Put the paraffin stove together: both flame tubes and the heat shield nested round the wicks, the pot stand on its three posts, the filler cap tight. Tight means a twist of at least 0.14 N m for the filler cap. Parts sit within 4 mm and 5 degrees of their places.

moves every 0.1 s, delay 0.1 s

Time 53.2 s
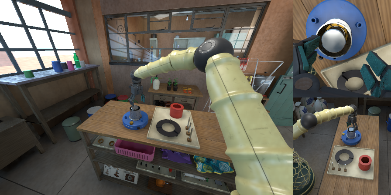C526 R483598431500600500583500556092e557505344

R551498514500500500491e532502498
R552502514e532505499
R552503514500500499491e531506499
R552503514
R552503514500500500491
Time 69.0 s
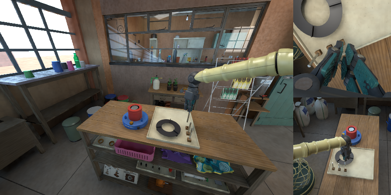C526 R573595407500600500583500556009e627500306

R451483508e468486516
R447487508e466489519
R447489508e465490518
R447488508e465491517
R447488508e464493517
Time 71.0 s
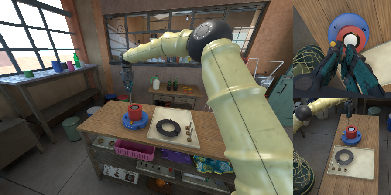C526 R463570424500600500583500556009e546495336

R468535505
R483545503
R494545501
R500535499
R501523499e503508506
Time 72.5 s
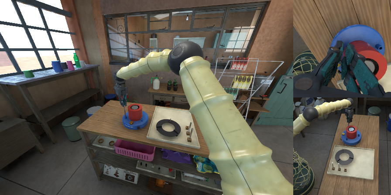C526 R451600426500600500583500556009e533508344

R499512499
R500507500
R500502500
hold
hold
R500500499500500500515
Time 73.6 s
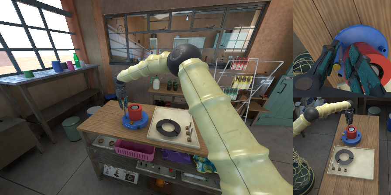C526 R451605426500600500583500556024e533509345

hold
R501488500
R504477499
R519474494e520484493
R535481490500500500504e534480491
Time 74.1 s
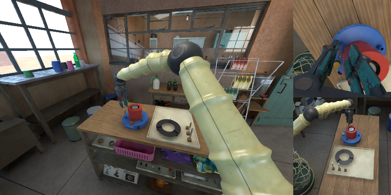C526 R452600426500600500583500556024e534507344

R547489488e542479489
R551497486e544482488
R552500485e545484487
R553500486e544486487
R553500486e543488486
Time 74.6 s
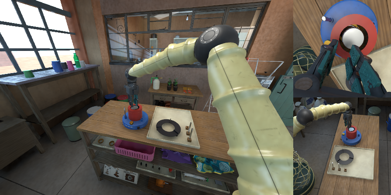C526 R479595418500600501583500556028e561495336

R552500486e542490485
R552500485e542491484
R552500485e542492483
R552500486e541495482
R552500486499500500504e541496481
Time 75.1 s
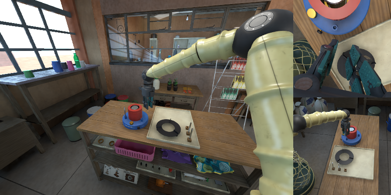C526 R504595411500600501583500556028e579491328

R552501486e541498480
R552501486e540499480
R552503486e539501479
R552505486e538503479
R552509486e538506480
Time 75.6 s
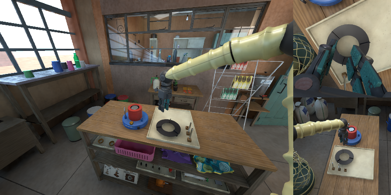C526 R532596403499600501583500556032e602490317

R551510486e537507480
R551513486499500499503e535508480
R550514486499500499503e534510480
R547514487500500499495e532511480
R542512488e528510482
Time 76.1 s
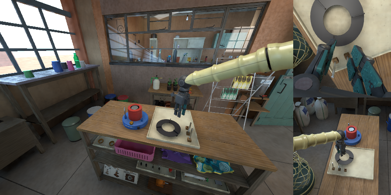C526 R560602396499600500583501556035e623495305

R532509492e520508486
R521506495e513506491
R510503497
hold
hold
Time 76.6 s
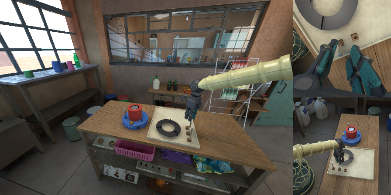C526 R576607391499600500583500556029e633499298

hold
hold
hold
R499508500
R499516499
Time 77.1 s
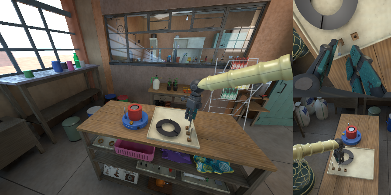C526 R576608392500600500583500556029e633499299

R499518499
R499515500
R499511499
R500506499
R500502500
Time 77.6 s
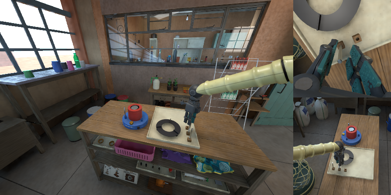C526 R575615391500600500583500556029e632500301

hold
hold
R499499499500500500470
hold
hold
R500500500
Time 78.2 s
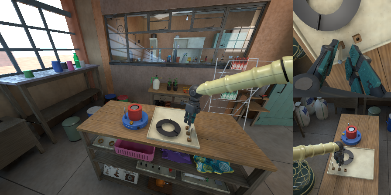C526 R575615391500600500583500556018e632500301

hold
hold
R500498500
R499490500e502499497
R499482500e502497493
R500480500e501495492
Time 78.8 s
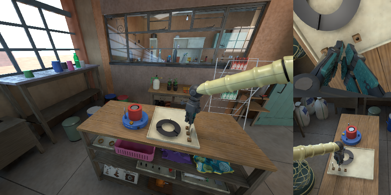C526 R575614391500600500583500556009e633500301

R499482500e500496494
R499489500
hold
hold
hold
hold
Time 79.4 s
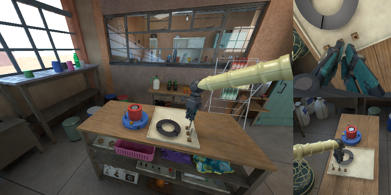C526 R575607391500600500583500556009e633499298

R490495505
R479491512
R467487520
R460483524e469492525
R456481526e466493526
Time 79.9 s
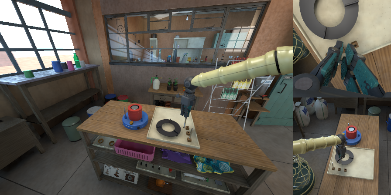C526 R565603398500600500583500556009e626496303

R455482527e465495525
R455482527e464496524
R455481527e463496523
R455481527e462498523
R455481527e462500522
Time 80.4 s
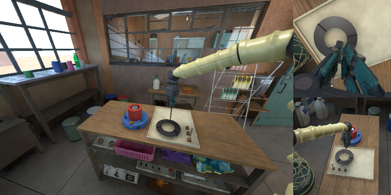C526 R541593413500600500583500556009e606493318

R455481527501500500500e462501521
R455481527e461502521
R455482527e460504521
R455482527e459506520
R455482527e458509519
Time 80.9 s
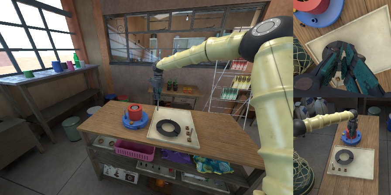C526 R514582429500600500583500556009e580495332

R455482527
R455482526
R455482526
R455484527
R455491527
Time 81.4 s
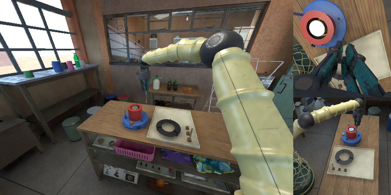C526 R493573442500600499583500556009e560501341

R461510524
R469530519e470530518
R483542511e488524514
R495545504e500515509
R500536500e504509506
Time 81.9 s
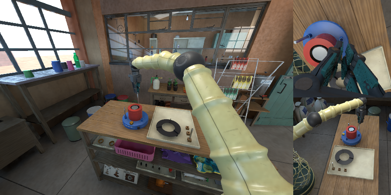C526 R476585452500600499583500556009e541515350

R501524499e504506504
R501512499
hold
hold
hold
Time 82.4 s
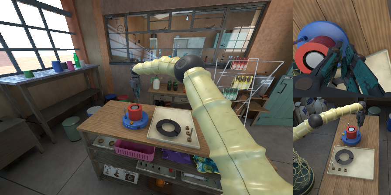C526 R477594452500600500583500556009e542518352

R499509501
R499517502
R500519501
R500516500
R500513499
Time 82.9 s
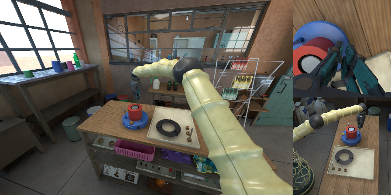C526 R477601453500600500583500556009e542521354

R500512499
R500508500
hold
hold
R499501499500500500515
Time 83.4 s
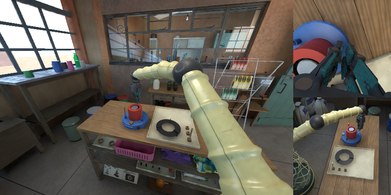C526 R477605453500600500583500556009e542522354

hold
hold
R500499500
hold
hold
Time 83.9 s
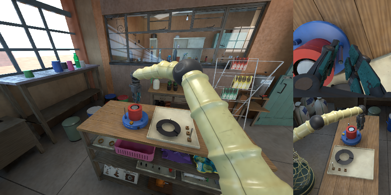C526 R476605453500600500583500556024e542522354

R500500500
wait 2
R500489499
R503479497
R514475489
R526479479500500500504e531472486
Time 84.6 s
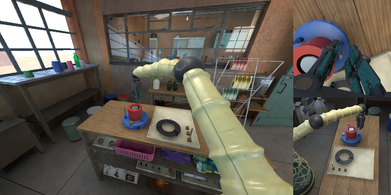C526 R478600452500600500583500556024e542520353

R536487473e541470483
R539495469e544471481
R540499468e544474480
R541500467e543477479
R542500467e541480478
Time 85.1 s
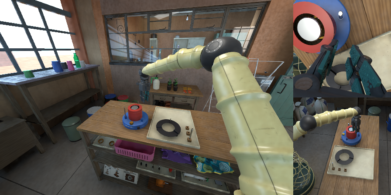C526 R497595436500600501583500556028e563504343

R541499468e540482477
R540500468e539484477
R540500468e539486476
R541500467e539488474
R541500468499500500504e538490473
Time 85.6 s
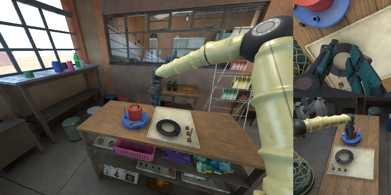C526 R519595419500600501583500556028e585495330

R541500468e538492473
R540501468e537493472
R541503468e536495472
R541505468e536498472
R540508468e536500472
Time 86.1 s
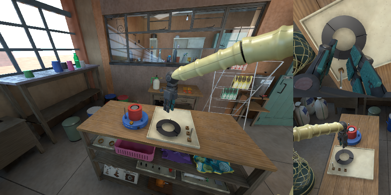C526 R541596401499600501583500556032e606490314

R540511468e534502473
R539513469499500499503e533504473
R539514470499500499503e533506473
R536514472499500499497e530507474
R533512474e527507476
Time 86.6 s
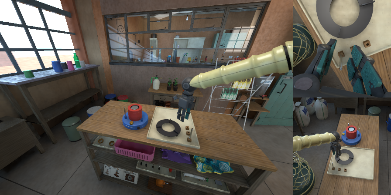C526 R562603384499600501583500556035e625492298

R525509480
R516506487
R507503495
hold
R500500500
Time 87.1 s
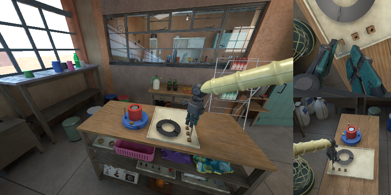C526 R572607376500600500583500556030e634495289

hold
R500501499
R499507500
R500515500
R500518500
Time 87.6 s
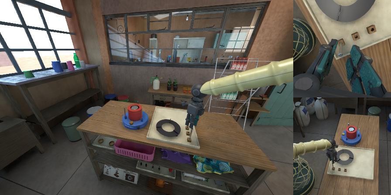C526 R572609377500600500583500556030e634495290

R500517500
R500511500e502506505
R500506500e503505502
Re501502501
hold
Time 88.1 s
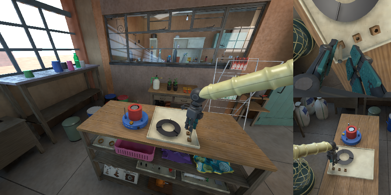C526 R572615377500600500583500556030e634497293

R499499500500500500470
hold
hold
hold
R499498499
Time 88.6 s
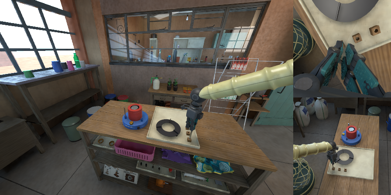C526 R572615377500600500583500556009e634497293

R499490499
R500482500
R500480500
R499482500
R499490500
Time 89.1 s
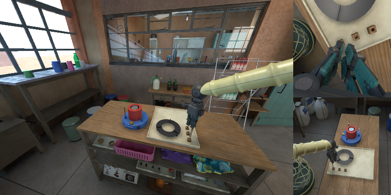C526 R572608377500600500583500556009e634495290

hold
hold
hold
hold
R490495504
R479491509e487496512
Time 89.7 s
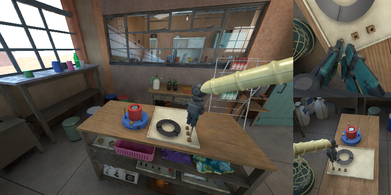C526 R572607377500600500583500556009e634494289

R468487515e479493518
R461484518e472490521
R456482520e468489523
R455481521e467490523
R455481521e466491521
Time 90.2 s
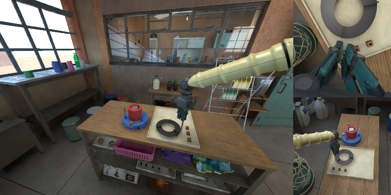C526 R552599386501600499583500556009e617488302

R455482521e466493520
R454482521e466494520
R454481521e465495520
R454483521e464497519
R454486521e463499520
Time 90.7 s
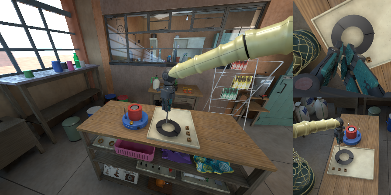C526 R528589397500600499583500556009e597485314

R454492522e462501521
R453498522e461504523
R453505522501500500500e461508524
R454510521e461511524
R457514520
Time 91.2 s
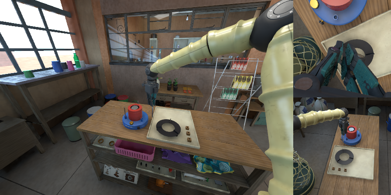C526 R505587408501600499583500556009e580487324

R462515518
R472512513
R482508508
R492503504
hold
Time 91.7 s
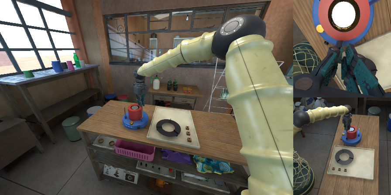C526 R487594416501600500583500556009e564493334

hold
hold
R501509500
R501517501
R500519501
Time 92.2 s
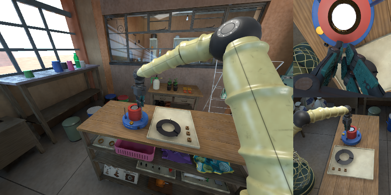C526 R487597417500600500583500556009e563494335

R500516500
R500514499e502506505
R500513500
R500508500
hold
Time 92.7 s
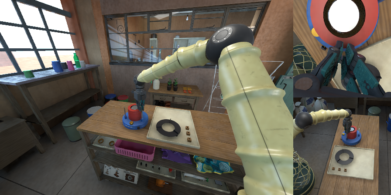C526 R487605417500600500583500556009e562498338

hold
R500502500500500500515
hold
hold
hold
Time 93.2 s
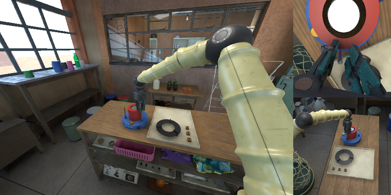C526 R487605417500600500583500556024e562498338

hold
hold
R499487500
R502475499500500500507
R514472497500502500500
R529479495500505500514
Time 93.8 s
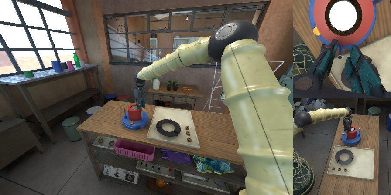C526 R488599417500600500583500556031e563496336

R541496494500508500500e530492487
R547514492500509500509
R549524492500509500500
R548524492499509500510
R548523492499509500500e529502493
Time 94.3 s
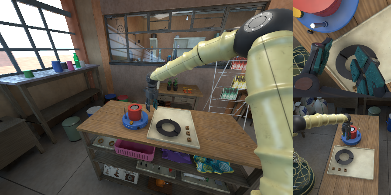C526 R511602413500600500590500543054e578491329

R549524492500509500507e530503493
R549525492500509499500e528503492
R548524491500509499503
R548523492500509499500
R548523492500509500500
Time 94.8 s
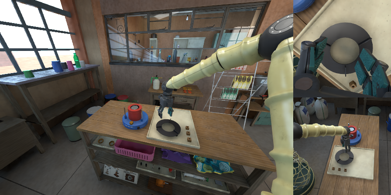C526 R538615409500600500596500527071e593493325

R546523492500508500500e525506493
R542521493500507500500e523506494
R532515495500506499500e515504496
R520510496500504499504
R509505497500502499500
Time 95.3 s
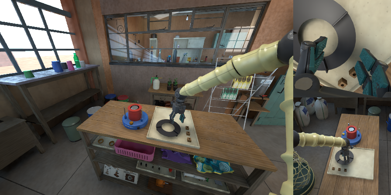C526 R559626405500600500599500513071e605496321

R502501499500501499497
hold
R499499500500500500500
hold
hold
